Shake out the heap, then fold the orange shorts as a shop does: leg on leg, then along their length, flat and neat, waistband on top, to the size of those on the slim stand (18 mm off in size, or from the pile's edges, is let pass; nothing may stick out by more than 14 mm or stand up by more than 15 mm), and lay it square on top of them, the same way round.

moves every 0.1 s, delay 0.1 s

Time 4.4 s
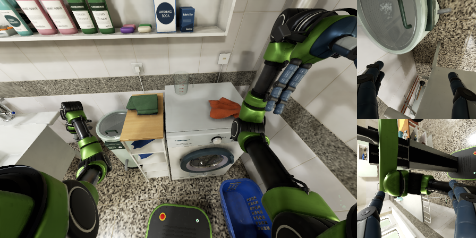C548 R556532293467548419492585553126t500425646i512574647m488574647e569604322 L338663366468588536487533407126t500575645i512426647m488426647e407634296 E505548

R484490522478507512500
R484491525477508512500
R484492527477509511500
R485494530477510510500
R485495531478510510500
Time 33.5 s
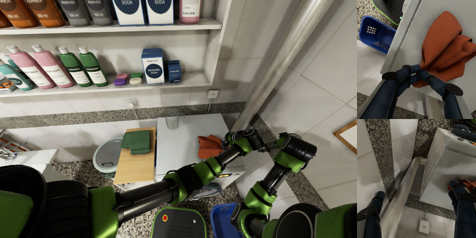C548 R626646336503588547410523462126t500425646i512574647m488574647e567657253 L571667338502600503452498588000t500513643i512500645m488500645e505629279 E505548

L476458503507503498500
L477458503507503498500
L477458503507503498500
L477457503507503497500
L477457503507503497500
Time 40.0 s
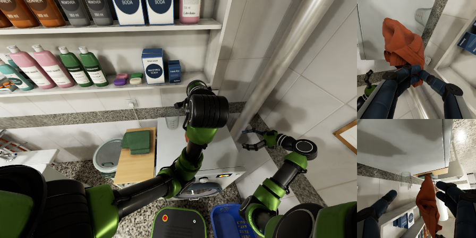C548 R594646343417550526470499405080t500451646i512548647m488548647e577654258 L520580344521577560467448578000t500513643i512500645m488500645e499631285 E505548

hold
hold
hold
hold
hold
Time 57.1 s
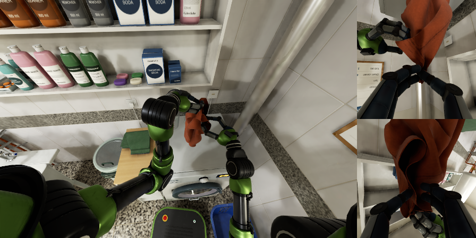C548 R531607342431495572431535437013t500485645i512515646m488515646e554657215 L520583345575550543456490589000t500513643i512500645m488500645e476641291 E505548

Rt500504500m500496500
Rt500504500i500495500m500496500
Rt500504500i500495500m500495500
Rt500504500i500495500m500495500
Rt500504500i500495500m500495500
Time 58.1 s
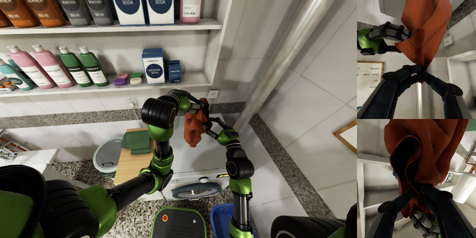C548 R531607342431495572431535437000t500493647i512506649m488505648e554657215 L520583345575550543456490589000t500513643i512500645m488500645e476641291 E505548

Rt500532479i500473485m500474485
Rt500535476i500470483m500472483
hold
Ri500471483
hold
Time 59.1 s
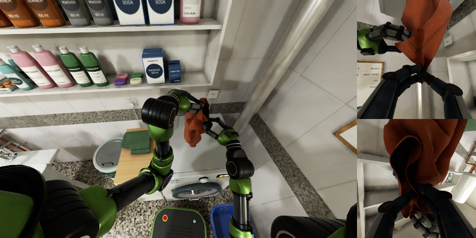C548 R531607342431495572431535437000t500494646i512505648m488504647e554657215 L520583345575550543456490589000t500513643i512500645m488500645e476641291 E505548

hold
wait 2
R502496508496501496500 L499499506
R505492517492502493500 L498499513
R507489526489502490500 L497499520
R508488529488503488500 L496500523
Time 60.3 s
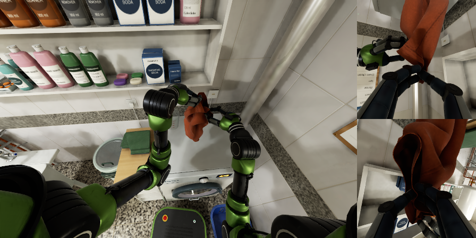C548 R535603357436523573435536432000t500494646i512505648m488504647e556659248 L519583356575550543456490589000t500513643i512500645m488500645e473640296 E505548

R512485516489502485500 L498503512
R513484511489502484500 L498504508
R514484508489501484500 L498505506
R514484507489501484500 L498505505
R514484507489500483500 L498506505
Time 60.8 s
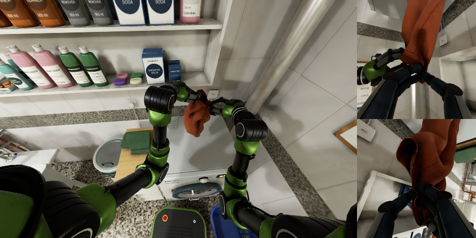C548 R540598363445546570441538429000t500494646i512505648m488504647e557653271 L518585361575550543456490589000t500513643i512500645m488500645e471640296 E505548

R514484507489500483500 L499506505
R514484507489500483500 L499506505
R514484507489501484500 L499506505
R513484506490501484500 L498505504
R510488504493501488500 L498503503
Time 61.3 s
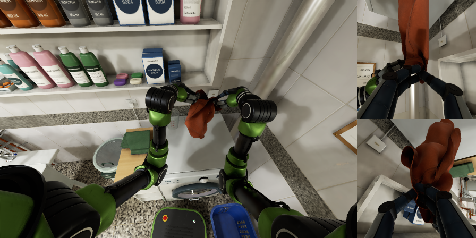C548 R545593366456564563448539424000t500494646i512505648m488504647e558645287 L518587363575550543456490589000t500513643i512500645m488500645e470641295 E505548

R505492501496500493500
hold
hold
hold
hold
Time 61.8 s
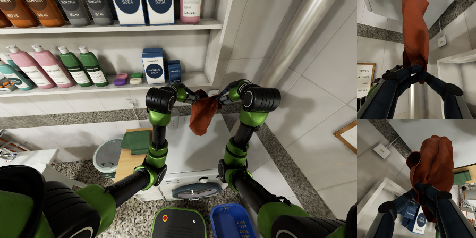C548 R548591367463572559452539422000t500494646i512505648m488504647e558639295 L518588364575550543456490589000t500513643i512500645m488500645e469642295 E505548

hold
hold
L499500498
Lt500479489i500513492m500513492
Lt500500498i500490500m500490500
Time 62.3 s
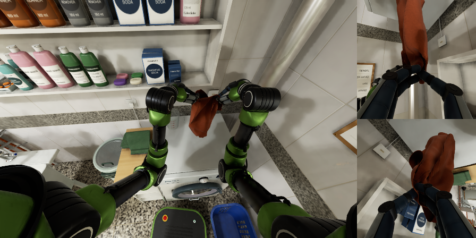C548 R548591367463572559452539422000t500494646i512505648m488504647e558639295 L518588364575550543456490589000t500513643i512500645m488500645e469642294 E505548

Lt500521502i500471502m500471502
Lt500527502i500464502m500464502
Lt500527502i500468501m500468501
Lt500512501i500483500m500482500
Lm500493500
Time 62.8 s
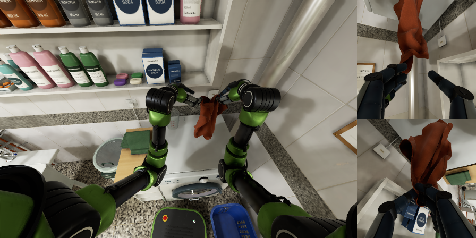C548 R548591367463572559452539422000t500494646i512505648m488504647e558639295 L518588364575550543456490589050t500536645i512468647m488469647e469642294 E505548

hold
hold
hold
Rt500533477
hold
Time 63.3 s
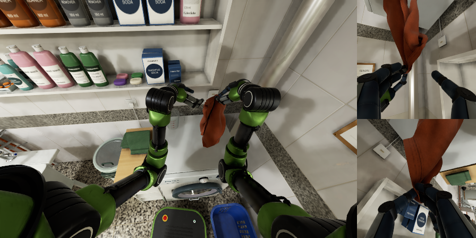C548 R548591367463572559452539422000t500494646i512505648m488504647e558639295 L518588364575550543456490589061t500540646i512462647m488461647e469642294 E505548

hold
hold
R501498499 L494497497
R502498499 L486495494
R504497499 L479493491
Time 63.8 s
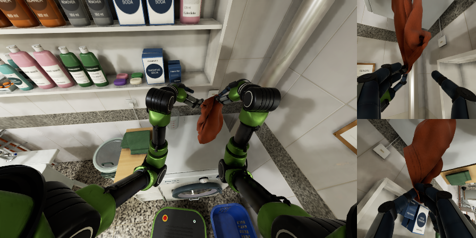C548 R548591367463572559452539422000t500494646i512505648m488504647e558639295 L518588364575550543456490589061t500540646i512462647m488461647e469642294 E505548

R504496499 L475492489
R505496499 L474491488
R505496499 L473491488
R505496499499501498500 L475502488499500499500
R506496499498502495500 L477517490499501498500
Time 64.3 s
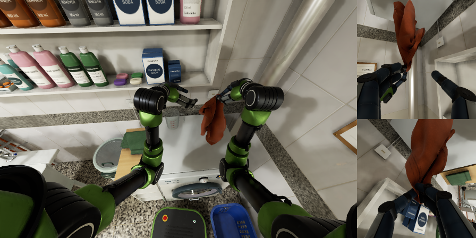C548 R550590368463572559452539422000t500494646i512505648m488504647e560639295 L509585361575550543456490589061t500540646i512462647m488461647e465642296 E505548

R507496499498502492500 L478532491498501496500
R507496500497503490500 L479540491498501495500
R508497500497503490500 L480543492498501495500
R508496500497503490500 L480544492498500495500
R509497499497503490500 L481543492498500496500
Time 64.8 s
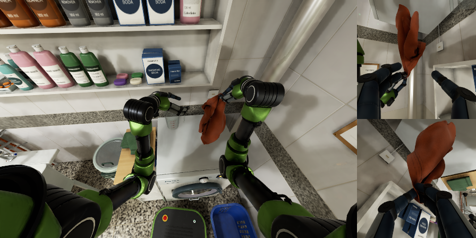C548 R554589368473578557454542422000t500495646i512505648m488504647e559636299 L500597357578547541457494590061t500540646i512462647m488461647e454652281 E505548

R509497499497503490500 L481543492498500496500
R509497499497503489500 L481544492498501496500
R508497500497504489500 L481544492498501495500
R506497500 L484535493
R503498499499502495500
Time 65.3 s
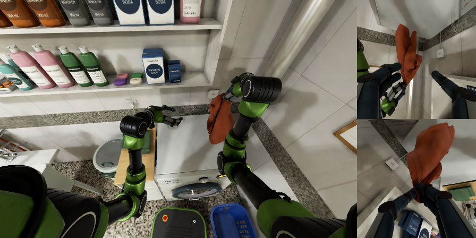C548 R557588369486583555457544422000t500495646i512505648m488504647e556633302 L493614355581543539457499590061t500540646i512462647m488461647e447658261 E505548

hold
hold
R501499499
L500500499
hold
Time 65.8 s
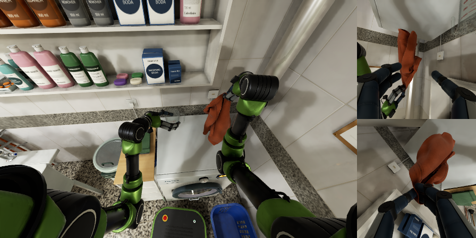C548 R558588369489583554457545422000t500495646i512505648m488504647e556633302 L491618354582542539457500590061t500540646i512462647m488461647e447659259 E505548

hold
hold
hold
hold
hold
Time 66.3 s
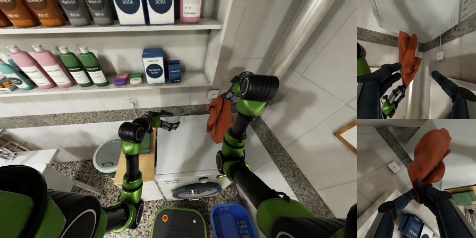C548 R558588369489583554457545422000t500495646i512505648m488504647e556633302 L491618354582542539457500590061t500540646i512462647m488461647e447659258 E505548

hold
hold
hold
hold
hold
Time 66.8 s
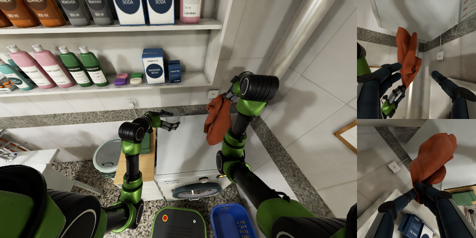C548 R558588369489583554457545422000t500495646i512505648m488504647e556633302 L491618354582542539457500590061t500540646i512462647m488461647e447659258 E505548

hold
hold
hold
hold
hold
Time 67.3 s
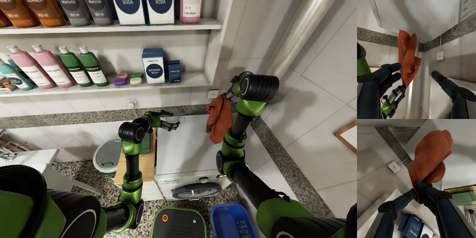C548 R558588369489583554457545422000t500495646i512505648m488504647e556633302 L491618354582542539457500590061t500540646i512462647m488461647e447659259 E505548

hold
hold
hold
hold
hold
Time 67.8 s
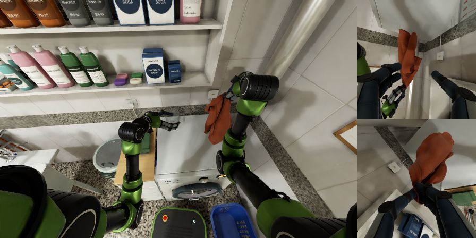C548 R558588369489583554457545422000t500495646i512505648m488504647e556633302 L491618354582542539457500590061t500540646i512462647m488461647e447659259 E505548

hold
hold
hold
hold
hold
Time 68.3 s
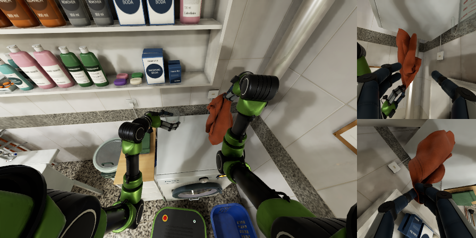C548 R558588369489583554457545422000t500495646i512505648m488504647e556633302 L491618354582542539457500590061t500540646i512462647m488461647e447659258 E505548

hold
hold
hold
hold
hold
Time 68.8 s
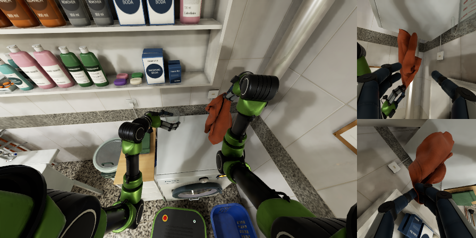C548 R558588369489583554457545422000t500495646i512505648m488504647e556633302 L491618354582542539457500590061t500540646i512462647m488461647e447659258 E505548

hold
hold
hold
hold
hold
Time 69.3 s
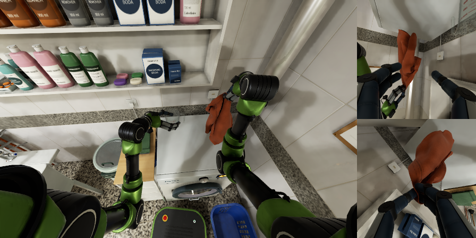C548 R558588369489583554457545422000t500495646i512505648m488504647e556633302 L491618354582542539457500590061t500540646i512462647m488461647e447659259 E505548

hold
hold
R497499494500495500500 L497501495500500499500
R493499490500489500500 L495502492
R491499486500485500500 L493504489500501499500
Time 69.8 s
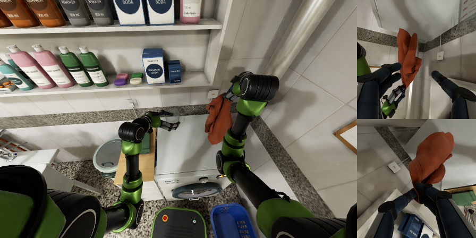C548 R558588368488583554459545421000t500495646i512505648m488504647e557633302 L491618353582542539457500590061t500540646i512462647m488461647e446659257 E505548

R489499484500483500500 L492504487501501499500
R489499484500482500500 L492505487
R489499484500482500500 L491505487501501499500
R489499484500482500500 L491505487500501499500
R489499484500482501500 L491505487
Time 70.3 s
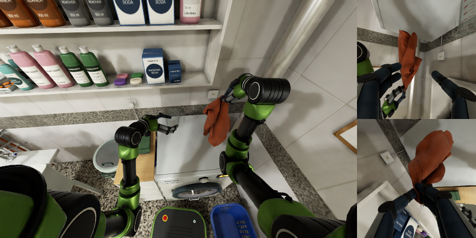C548 R553588363477583550477545414000t500495646i512505648m488504647e561634301 L488620349583541538458500591061t500540646i512462647m488461647e445659251 E505548

R489499484500482501500 L492505487501501499500
R489499484500482501500 L492505487501501498500
R489499484500482500500 L492505487
R488499484500482500500 L491505487500502499500
R488499485500482500500 L491505488500502499500
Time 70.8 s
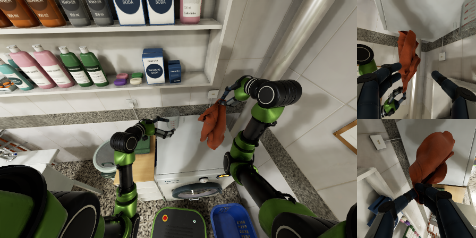C548 R549588358466583544496545411000t500495646i512505648m488504647e565634300 L485622345584539538459500591061t500540646i512462647m488461647e445660245 E505548

R488499485500482500500 L491505488
R489499485500482500500 L491505488501501499500
R489499485500482501500 L492505488501501499500
R489498485500482501500 L493504491
R489498485500483501500 L496503494500501499500
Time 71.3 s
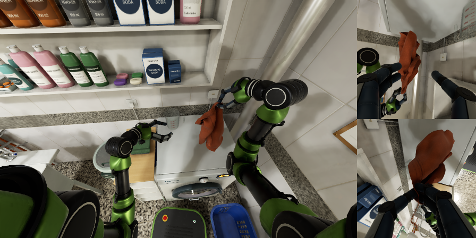C548 R545588352457583535517545413000t500495646i512505648m488504647e568634300 L482624341585538536461500592061t500540646i512462647m488461647e445659239 E505548

R491499489500487500500
R495499493
hold
hold
hold
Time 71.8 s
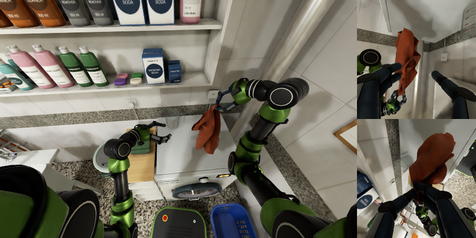C548 R542588348452583528530545416000t500495646i512505648m488504647e570634300 L481625340586537536462500592061t500540646i512462647m488461647e446659237 E505548

hold
hold
hold
hold
hold
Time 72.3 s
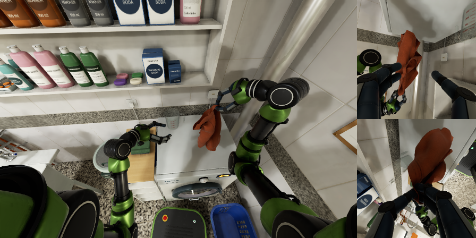C548 R542588348452583528531545416000t500495646i512505648m488504647e570634300 L481625340586537536462500592061t500540646i512462647m488461647e446659237 E505548

hold
hold
hold
hold
hold
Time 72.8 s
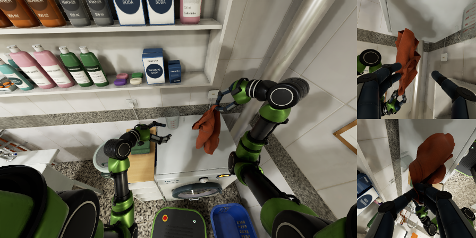C548 R542588348452583528531545416000t500495646i512505648m488504647e570634300 L481625340586537536462500592061t500540646i512462647m488461647e446659237 E505548

hold
hold
hold
hold
hold
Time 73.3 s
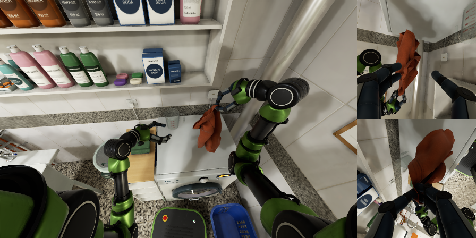C548 R542588348452583528531545416000t500495646i512505648m488504647e570634300 L481625340586537536462500592061t500540646i512462647m488461647e446659237 E505548

hold
hold
hold
hold
hold
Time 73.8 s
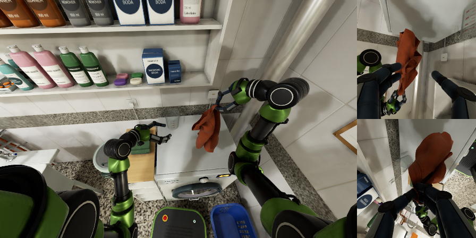C548 R542588348452583528531545416000t500495646i512505648m488504647e570634300 L481625340586537536462500592061t500540646i512462647m488461647e446659237 E505548

hold
hold
hold
hold
hold
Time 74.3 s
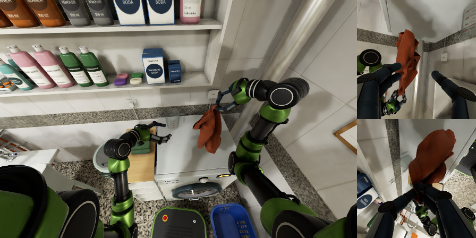C548 R542588348452583528531545416000t500495646i512505648m488504647e570634300 L481625340586537536462500592061t500540646i512462647m488461647e446659237 E505548

hold
hold
hold
hold
hold
